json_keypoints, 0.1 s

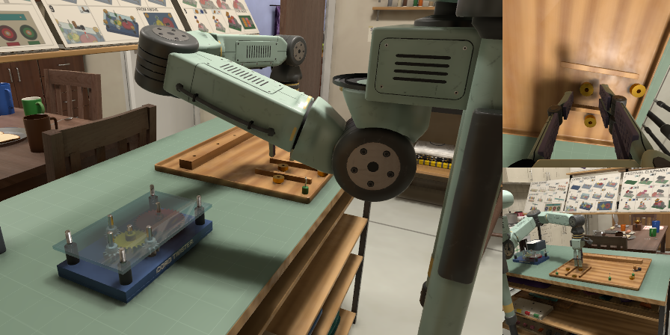R 505 -320 63, 0 0 -100, -99 -17 0, 44. Base. Camera 127 559 384, 44 -82 -36, -88 -47 0
{"arm": {"points": [504.9, -320.0, 182.5, 536.7, -314.2, 62.7, 473.8, -325.1, 62.4]}, "base": [0.0, 0.0, 0.000]}

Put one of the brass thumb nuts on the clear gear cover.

{"arm": {"points": [506.3, -321.8, 166.5, 532.8, -317.1, 46.3, 477.9, -326.6, 46.8]}}
